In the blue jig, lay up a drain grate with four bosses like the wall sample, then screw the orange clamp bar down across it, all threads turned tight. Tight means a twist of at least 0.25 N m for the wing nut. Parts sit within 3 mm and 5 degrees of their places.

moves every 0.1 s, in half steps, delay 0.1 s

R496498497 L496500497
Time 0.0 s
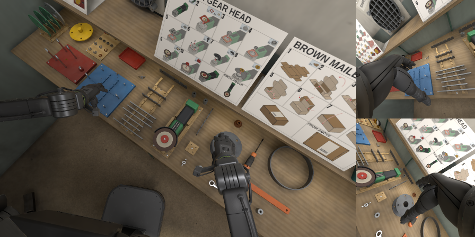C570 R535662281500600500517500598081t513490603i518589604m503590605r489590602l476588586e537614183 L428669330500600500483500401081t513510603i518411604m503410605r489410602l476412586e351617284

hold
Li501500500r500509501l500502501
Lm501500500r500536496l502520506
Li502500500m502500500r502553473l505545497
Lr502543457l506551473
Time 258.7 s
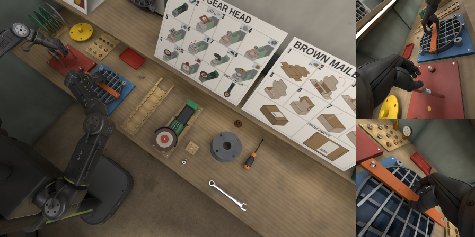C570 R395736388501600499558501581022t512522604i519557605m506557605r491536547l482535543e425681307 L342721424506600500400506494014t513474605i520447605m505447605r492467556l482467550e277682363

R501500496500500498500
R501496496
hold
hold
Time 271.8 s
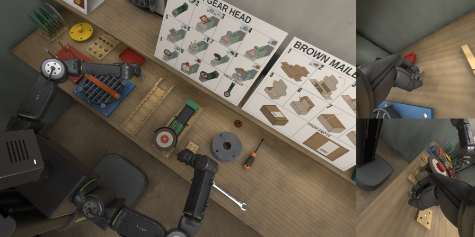C570 R511737283500600500417500556010t513527604i520548605m505551605r492535548l482534544e502687205 L443740408501600503489503401011t512473605i521449606m506450605r491465548l482465543e368676368

R431398560503514507500 L356458484515526497500t502488496m499504498
R414432577505518507500 L352466484515528495500t502488496i498510497e323482496
R401460589507522507500 L350470483515528495500
R394480596508524510500 L350474483516530493500e310528469
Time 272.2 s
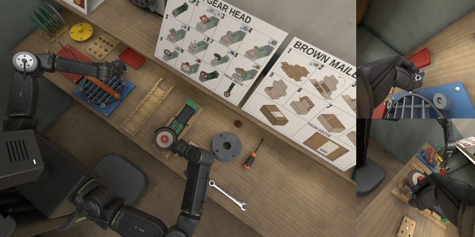C570 R502720292498600502421497561010t513527604i520548605m505551605r492535548l482534544e503682208 L422734407504599512476512404010t513472604i520449606m505450605r491464547l482465543e342670371

R389488599510524510500 L350476483516530493500e308548452
R387494600510524510500 L350478483518530493500e305568432
R387498600510524510500 L350478483518528493500e316582411
R387506600511524508500 L350480483518528493500
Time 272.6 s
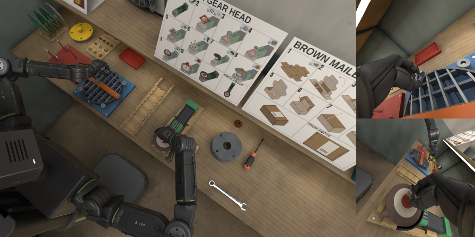C570 R485717307494600506429492570010t513527604i520548605m505551605r492535548l482534544e504676216 L399730405510598519462522410010t512472604i521449606m505450605r491464547l482465543e311675364

R389514599513524509500e503450592 L354486484518526493500
R389520599513526507500e499452602 L378502489513522494500
R389524599513526507500e492452613 L408514490511516496500
R391524599513524507500e484456625 L446516494507510497500
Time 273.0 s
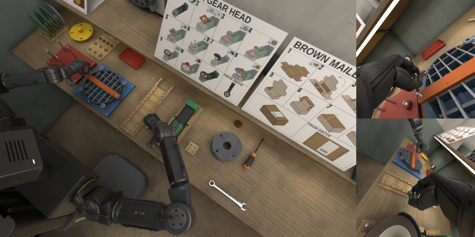C570 R468719324492599512440486579010t513527604i520548605m505551605r492535548l482534544e505669230 L377727403517595526450531419010t512472604i521449606m505450605r491464547l482465543e286690346

R391524599515524507500e474462635 Lt502490497i498509497m501502499
R387526598515522507500e469476639 Lt501491498i498508497m501501500
R386524596515522507500e471510639
R384524596515522509500e473548637
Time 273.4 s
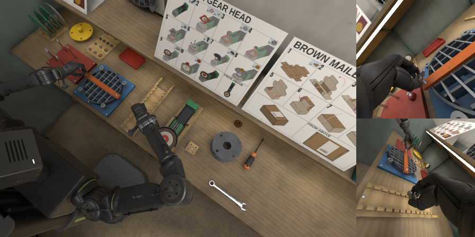C570 R451723340492598519452480585010t513527604i520548605m505551605r492535548l482534544e502662251 L370729402519594528447534422011t512473604i520449606m505450605r491464547l482465543e281694339

R385522598515524509500 Lt502490497
R387520600515524509500 L500498498
R392518597515524509500
R404516585513522507500
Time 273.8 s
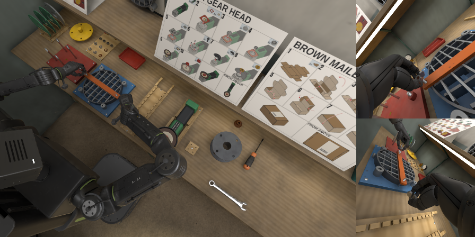C570 R433727356491596525463473589010t513527604i520548605m505551605r492535548l482534544e497669272 L370730402519594528447534422011t512473605i520449606m506450605r491464547l482465543e281694339

R421514570511518506500e446556587
R448510545509512504500e460536557
hold
hold
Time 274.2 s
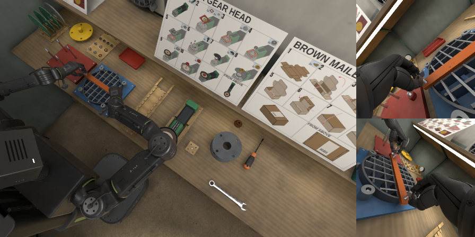C570 R420729368491595531473468591010t513527604i520548605m505551605r492535548l482534544e489678287 L370730402519594528447534422011t512473605i520449606m506449605r491464547l482465543e281694339

R498500500
hold
Rt502511497i498493497r500501499l500501499
hold
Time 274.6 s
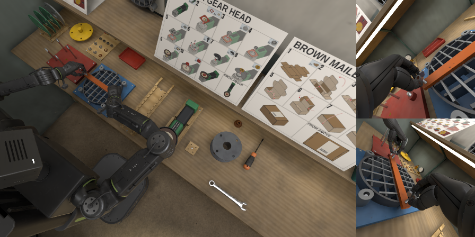C570 R419729369491594533475466591010t513527604i520548605m505551605r492535548l482534544e488679289 L370729402520594528447534422011t512473605i520449606m506449605r491464547l482465543e281694339

hold
R503500496 L501498496
L503498494
R503500496
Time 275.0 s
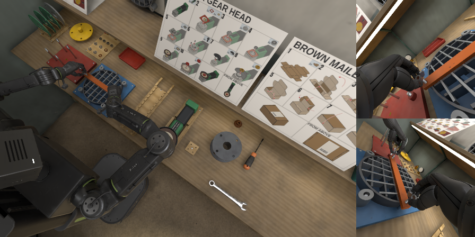C570 R419729369491594533475466591010t513526605i520548605m505550605r492536547l482535543e488680289 L370730402520594528447534422011t512473605i520449606m506449605r491464547l482465543e281694339

hold
hold
hold
L500502500503500496500
L498506502507500495500
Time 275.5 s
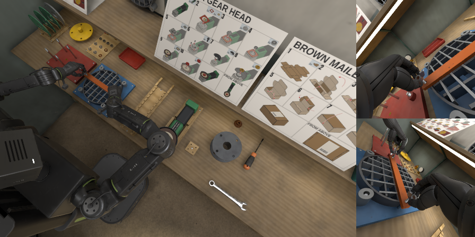C570 R419730369491594533475466591010t513526605i520548605m505550605r492536547l482535543e488680289 L370730402520594528447534422011t512473605i520449606m506449605r491464547l482465543e281694339

L498508502507500495500
R501498496 L500508500t503491498
L502504500
L506502503
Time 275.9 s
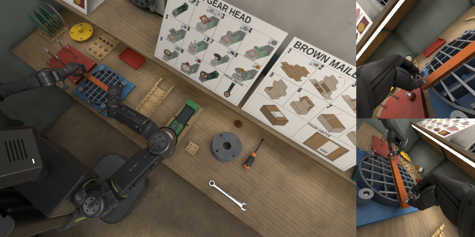C570 R419730369491594533475466591010t513526605i520548605m505550605r492536547l482535543e488680289 L370731403522593531448538423011t512473605i520449606m506450605r491464547l482465543e280695338

L505500505495500503500
L507498507486500509500
L505498507477500516500
L507498507467500522500
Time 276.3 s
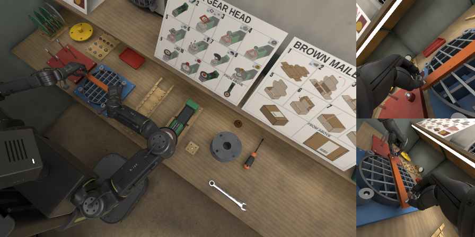C570 R419730369491594533475466591010t513526605i520548605m505550605r492536547l482535543e488680288 L371731403520594529447535423011t513473605i520450606m506450605r491464547l482465543e281694340

L507500507462500525500t501488496
L507502505462500527500t501487496m499502499
L506500501471500521500t501486495i499508497
Lm500503499
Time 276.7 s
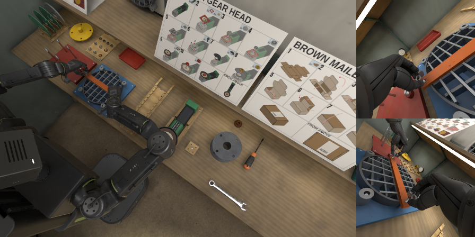C570 R419730369491594533475466591010t513526605i520548605m505550605r492536547l482535543e488680289 L371732404508599511444513418011t513473605i520450606m505450605r491464547l482465543e286689347

hold
L500498498498500502500
Lt502491497i498507498m500501499
hold
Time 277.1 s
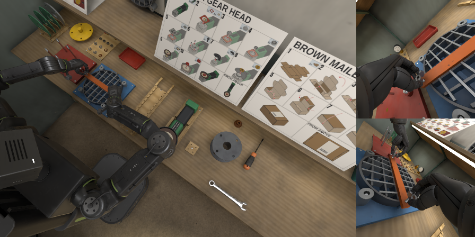C570 R419730369491594533475466591010t513526605i520548605m505550605r492536547l482535543e488680289 L371732404503600503444504417010t512473604i521450606m506450605r491464547l482465543e289687349

hold
L501502496
L501506496
L499510496
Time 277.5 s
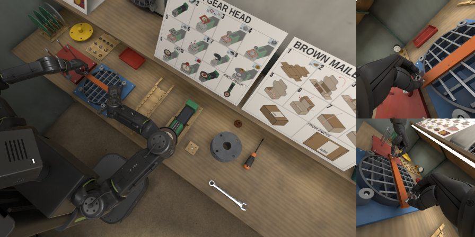C570 R419730369491594533475466591010t513526605i520548605m505550605r492536547l482535543e488680288 L371732404503600503444504417011t513473604i520450606m506450605r491464547l482465543e289687350

L499510496
L501508496
Ri499494498m500496498 L501504496
hold
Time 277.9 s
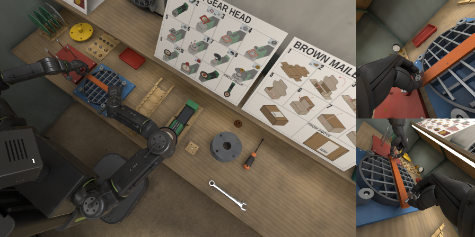C570 R419730369491594533475466591010t513526605i520548605m505550605r492536547l482535543e488680288 L371734404503600503444504417011t513473604i520449606m506450605r491464547l482465543e289687349

hold
hold
R500502500498500502500
R500506502495500503500
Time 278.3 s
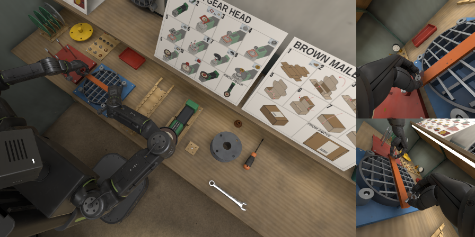C570 R419730369491594533475466591010t513527604i520548605m505550605r492536547l482535543e488680288 L371734404503600503444504417011t512473604i520449606m506450605r491464547l482465543e289687349

R500508502
R500508502
R500506502
R497502504498498500500
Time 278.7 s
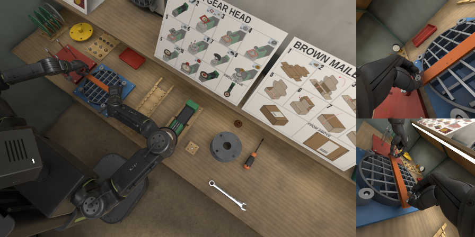C570 R419731370490595531475468591010t513527604i520548605m505550605r492536547l482535543e488680289 L371734404503600503444504417011t512473604i520449606m506450605r491464547l482465543e289687349

R497500506493498497500 Lt502489497i499508497m500502499
R498500508485500495500 Lt502488497i498509497m500503499
R498500508473500493500 Lt502487496
R498500508463500489500
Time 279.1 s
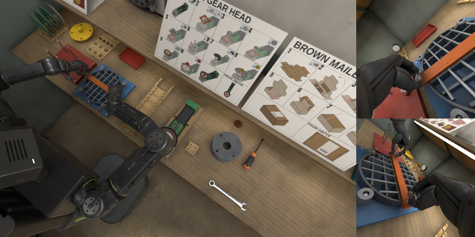C570 R418732371491596526474473593010t513527605i520548605m505550605r492536547l482535543e486678290 L371734404503600503444504417011t512473604i520449606m506450605r491464547l482465543e289687349

R498500508456500487500
R499500506456500487500 Lt503490497i499509497
R497498504467500492500e457470524 Lt502491498i499508498m500502500
hold
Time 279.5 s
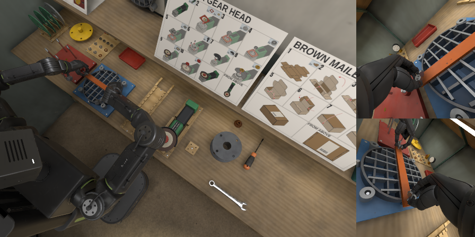C570 R418732371498600503473496596010t514526605i520548605m505550605r492536547l482535543e478670295 L371734404503600503444504417011t512472604i520449606m506450605r491464547l482465543e289687349

R500498498t500510497i499495498m500497499 Li499508497
Rt500508498i499496499m500498500 Lt502489497i499509497m499503499
Lt502487496
Li498509497
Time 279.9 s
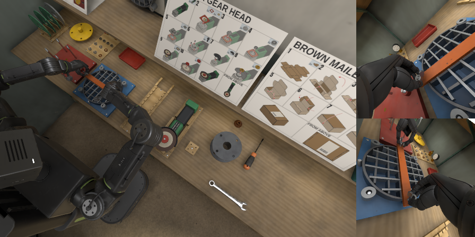C570 R418732372499600498473502596011t513526605i520549605m505551605r492536547l482535543e475667297 L371734404503600503444504417011t512473605i521450606m505450605r491464547l482465543e289687349

hold
R501502496
R499506496
R499512496
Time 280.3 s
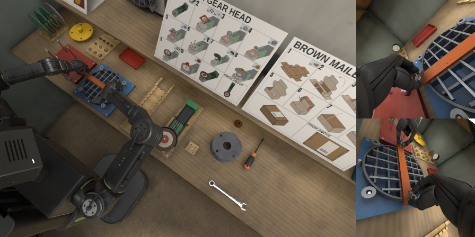C570 R418732371499600498473502596011t513527605i520549606m505551606r492536547l482535543e475667297 L371734404503600503444504417010t512472604i520449606m505450605r491464547l482465543e289687349

R498512498
R500510498
hold
hold
